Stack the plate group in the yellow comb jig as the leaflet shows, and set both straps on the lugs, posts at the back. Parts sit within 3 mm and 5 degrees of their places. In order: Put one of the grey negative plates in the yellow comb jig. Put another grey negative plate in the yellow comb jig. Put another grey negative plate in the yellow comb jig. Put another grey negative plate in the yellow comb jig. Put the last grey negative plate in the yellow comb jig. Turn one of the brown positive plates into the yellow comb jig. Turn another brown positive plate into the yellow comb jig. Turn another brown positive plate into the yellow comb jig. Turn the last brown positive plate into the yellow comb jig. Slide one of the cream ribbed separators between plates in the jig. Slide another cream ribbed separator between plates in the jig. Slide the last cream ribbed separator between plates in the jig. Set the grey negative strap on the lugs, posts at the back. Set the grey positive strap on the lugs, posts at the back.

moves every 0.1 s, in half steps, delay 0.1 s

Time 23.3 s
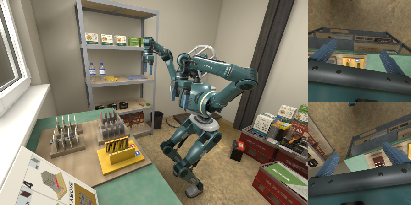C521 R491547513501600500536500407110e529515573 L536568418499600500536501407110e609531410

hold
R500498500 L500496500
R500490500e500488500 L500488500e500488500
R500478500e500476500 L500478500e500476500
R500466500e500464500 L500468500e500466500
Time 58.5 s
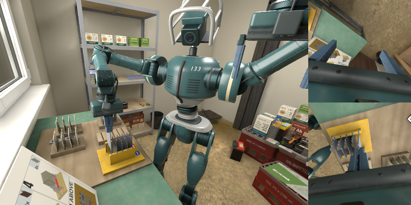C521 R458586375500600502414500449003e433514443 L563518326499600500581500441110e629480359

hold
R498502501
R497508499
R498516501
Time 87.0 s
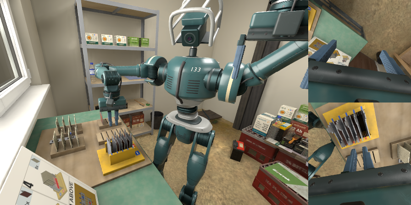C521 R456587397499600501405500470016e425536465 L563518326499600500581501441110e628481359

R457486571501600502500
R459496566501604502500
R461500561502604499500
R463500560502604499500
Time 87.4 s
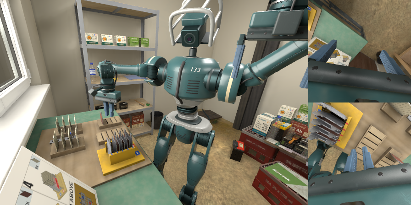C521 R447585411499600502410499543016e426536482 L563518326499600500581501441110e628481359

R464500557503602501500
R463500556501602502500e517492563
R465500555501604502500e517490563
R466500557502604499500
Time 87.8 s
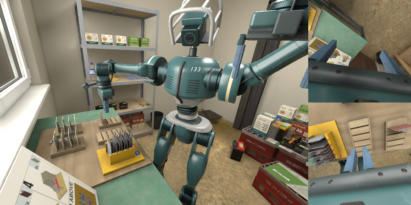C521 R440585423500600503464497593016e429535496 L563518326499600500581501441110e629480359

R464500557502604499500
R461500559503604501500
R459504562503602501500
R459510566502602499500
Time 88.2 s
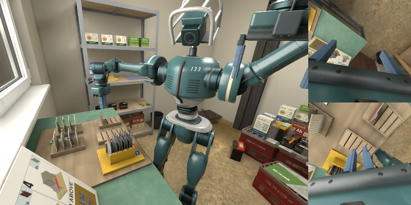C521 R432586435502600504538495592016e435534508 L563518326499600500581501441110e629480359

R455522570500602500500
R455536570500594500500
R467560549502560499500
R483578525
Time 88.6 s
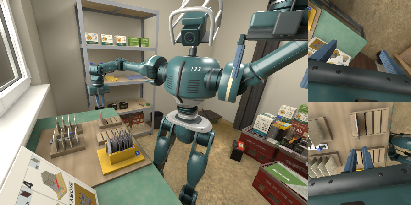C521 R423593449504600503585495552016e442533519 L563518326499600500581501441110e629480359

R495574509
R499556503
R500530500
hold
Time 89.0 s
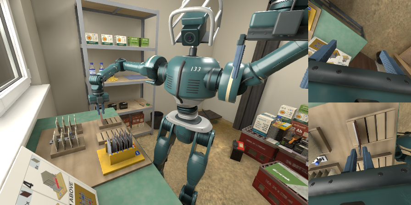C521 R422606450505600503586494551016e441534518 L563518326499600500581500441110e629480359

hold
hold
R500498500498500501485
hold
R500500500
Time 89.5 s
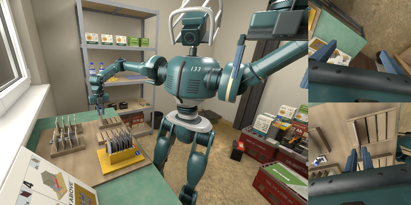C521 R422605450504600503586495551005e442533519 L563518326499600500581500441110e629480359

hold
hold
hold
R499486498
R499460498
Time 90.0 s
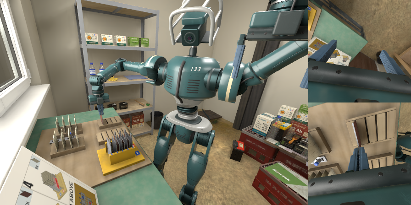C521 R423605450504600503586495551003e442533519 L563518326499600500581500441110e629480359

R499426498
R500396500
R504378494501494502500
R512374482502480499500
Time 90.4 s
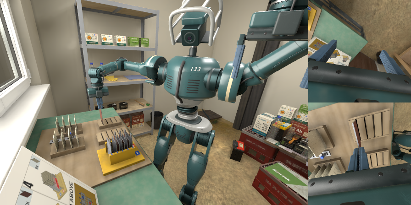C521 R422588450504600502586495551003e443533520 L563518326499600500581500441110e628480359

R520388465502456499500
R526410451500426500500
R531438441500406500500
R533460435500400500500e462490434 Le500500500
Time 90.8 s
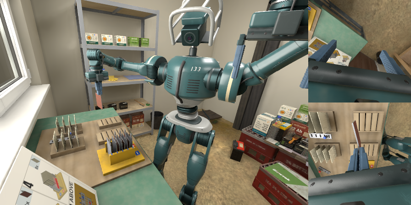C521 R427566442503600504559495581003e435533509 L563518326499600500581500441110e628480359

R534478434500400500500
R534488434498400501500
R533498437497400499500
R532498438497400499500
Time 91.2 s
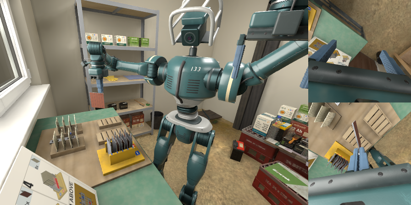C521 R434562428500600504489496599003e429531495 L563518326499600500581500441110e628480359

R532498440498400501500
R532500440498400501500
R532500438500400500500e488494438
R531500436499400498500e491494434
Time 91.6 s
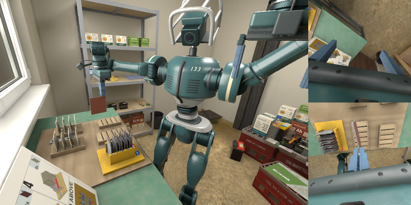C521 R441562415499600503425498566003e426531482 L563518326499600500581500441110e628480359

R534498434499400498500e495482434
R535502432499400498500e499480433
R537504427498400501500e502486425
R541510420499400498500e506482421
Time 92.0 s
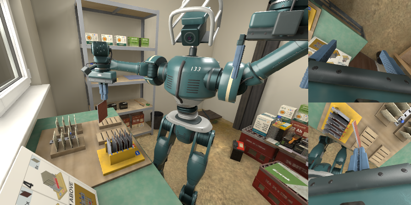C521 R448562401500600502400500499003e425527466 L563518326499600500581500441110e628480359

R538524428500418500500
R529540446498448501500
R516562467497474499500
R505586487
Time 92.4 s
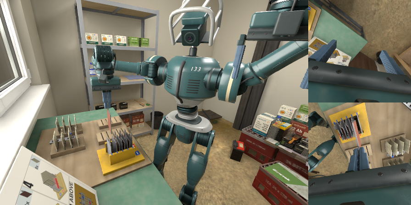C521 R455569387499600501413500450003e427529455 L563518326499600500581501441110e628480359

R500588500500498500500
R499568503
R500538500
R500516500
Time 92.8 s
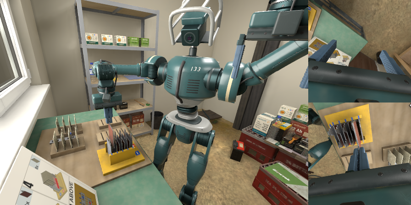C521 R455585387500600501414500449003e426535455 L563518326499600500581500441110e628480359

hold
hold
hold
R501502502
R499508503
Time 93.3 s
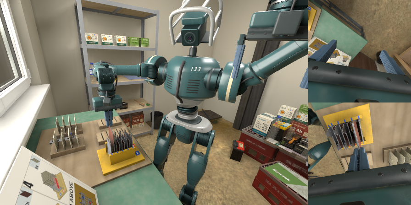C521 R455586387499600501414500449003e426535455 L563518326499600500581500441110e628480359

R498516501
R500522500
R500532500
R500540500
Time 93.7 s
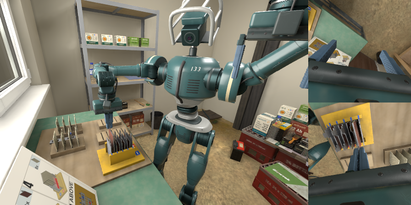C521 R455591387499600501414500449003e426538456 L563518326499600500581500441110e628480359

R500546500
R500544500
R500538500
R502526499
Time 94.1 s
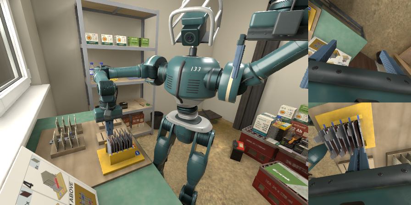C521 R455600387499600501414500449003e427542456 L563518326499600500581500441110e628480359

R502514499
hold
hold
R501502502499500498513
hold
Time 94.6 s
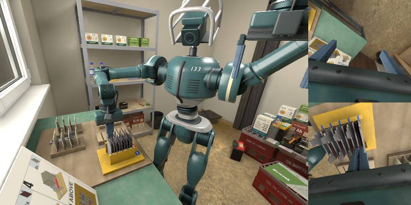C521 R455602387499600501414500449003e427542456 L563518326499600500581500441110e629480359

hold
hold
R500488500
R500470500
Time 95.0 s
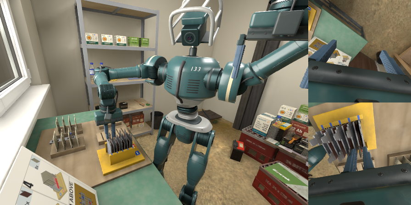C521 R455602387500600501414501449016e427542456 L563518326499600500581500441110e629480359

R499460498
R499460498
R500472500
hold
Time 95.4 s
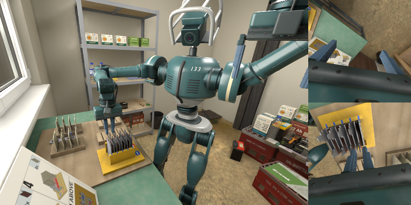C521 R455594387500600501414500449016e426539456 L563518326499600500581500441110e628480359

R500498500
Re500494500
hold
hold
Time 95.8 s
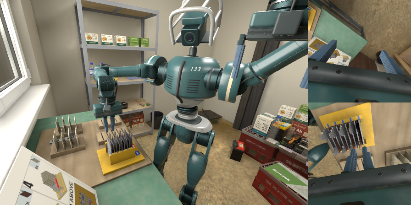C521 R455593387500600501414501449016e426538456 L563517326499600500581500441110e629479358

R470502502501514502540
R436502504503532501540
R401504509502558499540
R378506510502582499540
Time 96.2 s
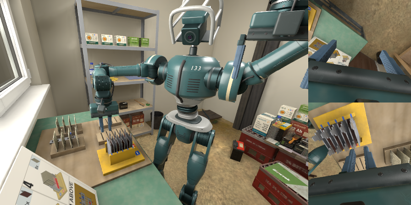C521 R447594388500600502407501463031e426538460 L563518326499600500581501441110e629479358

R367506511503598501540
R369504510503604501540
R369506510503604501537
R368508508503602501500
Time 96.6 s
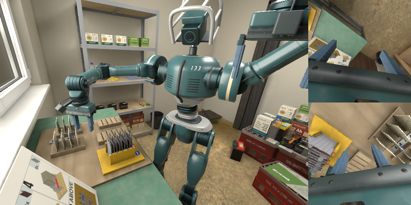C521 R419595390502600504406500533067e426539462 L563518326499600500581501441110e629479358

R372512508502592499500
R383516508500578500500
R413522506501552502500
R444524503501526502500
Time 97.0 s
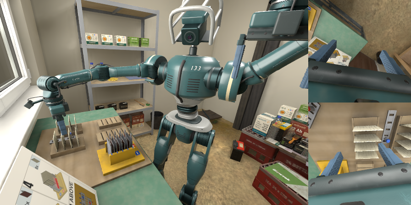C521 R393598392504600504443499582090e427540455 L563518326499600500581500441110e629479358

R474516501
R493506499
hold
hold
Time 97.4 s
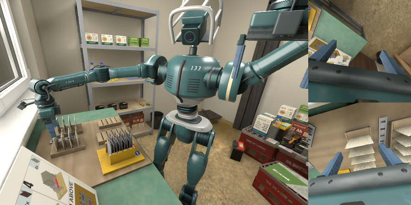C521 R389601392504600504449499586090e427541453 L563518326499600500581500441110e629479358

R499512498
R499524498
R502528499
R502522499
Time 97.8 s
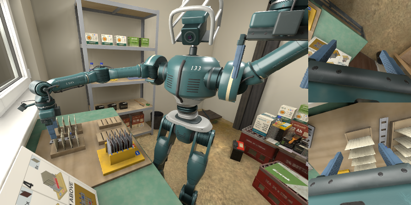C521 R389604392504600504449499586090e428543452 L563518326499600500581500441110e629479358

R500512500
hold
hold
hold
R500500500500500500460
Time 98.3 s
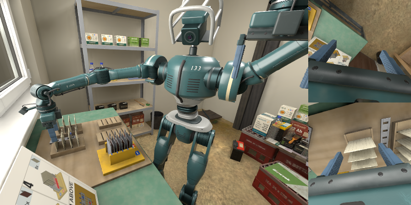C521 R389606392504600504448499586090e428543452 L563518326499600500581500441110e629479358

R500500500500502500460
R500500500500502500460
R500500500500500500460
R500500500500500500490
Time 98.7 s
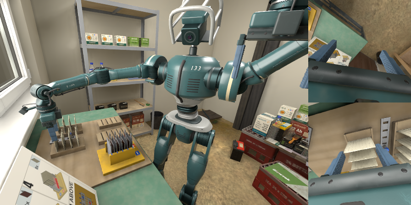C521 R389606392504600504449499586077e428543452 L563518326499600500581500441110e629479358

R500500500500500500490
R500488500500500500490
R500464500
R500432500
R502404499
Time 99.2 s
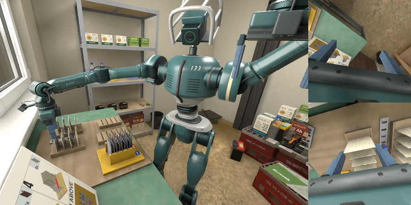C521 R389599392504600503449499586077e427540453 L563518326499600500581500441110e629479358

R513388499
R531386495500500500500
R558400492e498454521
R586422486498500501500
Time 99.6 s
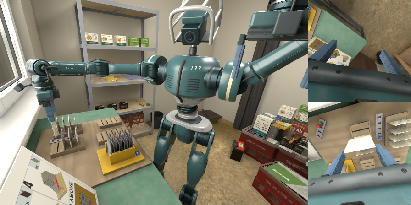C521 R395576390503600503449499586077e427530455 L563518326499600500581500441110e629480358

R605452486
R617476483500500500500
R621492482500500500500
R625498480500500500500
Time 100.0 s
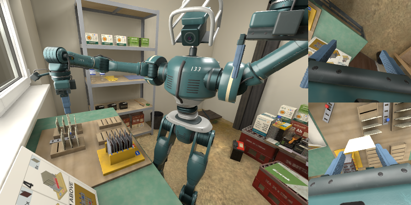C521 R418569387501600502449499586077e426528459 L563518326499600500581500441110e628480359

R625500482500500500500
R627502481
R621504482500500500500
R610508482
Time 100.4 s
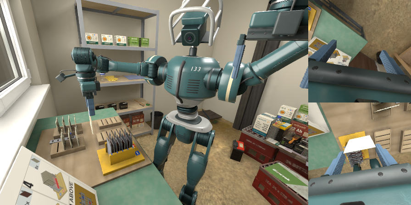C521 R444569383500600502449498586077e427528454 L563518326499600500581500441110e628480359

R588510487
R561514490499500498500
R534514494
hold
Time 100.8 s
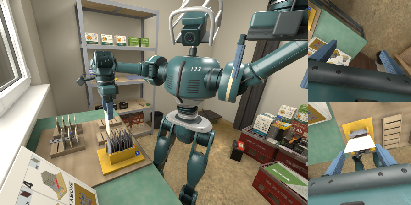C521 R458571381500600502449498586077e428529448 L563518326499600500581500441110e628480359

hold
hold
hold
R500506500
R498516501
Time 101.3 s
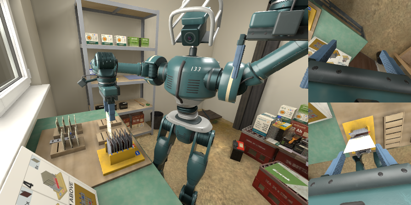C521 R458572381500600502449499586077e428529448 L563518326499600500581500441110e629480359

R499542503
R500564500e497518508
R500572500e496524506
R500566500
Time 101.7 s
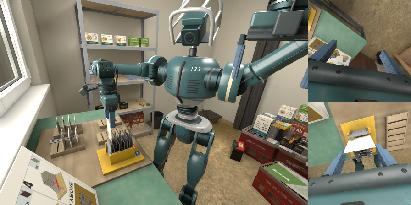C521 R458583382500600502449498586077e428533449 L563518326499600500581501441110e628480359

R500556500
R500548500
R500552500
R500558500
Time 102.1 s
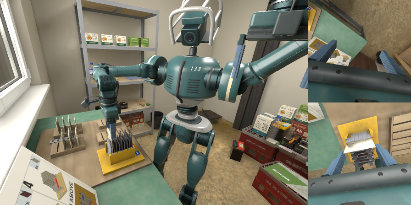C521 R458595382500600502449498586077e428539450 L563518326499600500581501441110e629480359

R500550500
R500534500
R500516500
hold
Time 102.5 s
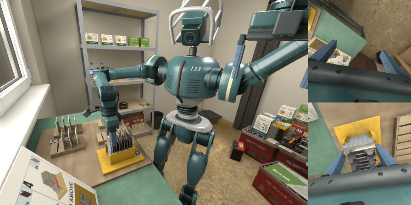C521 R458603382500600502449498586077e428542450 L563518326499600500581501441110e629480359

R500500500
hold
R500500500500500500513
hold
hold
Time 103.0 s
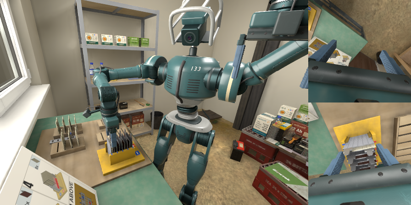C521 R458603382500600502449498586090e428542450 L563518326499600500581500441110e629480359

hold
R500496500
R500474500
R494450501
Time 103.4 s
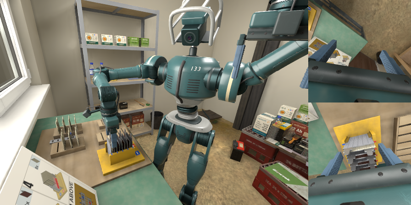C521 R458601382500600502449499586090e428542450 L563518326499600500581500441110e629480359

R468440507
R437442515
R402458521
R381478527501500497500
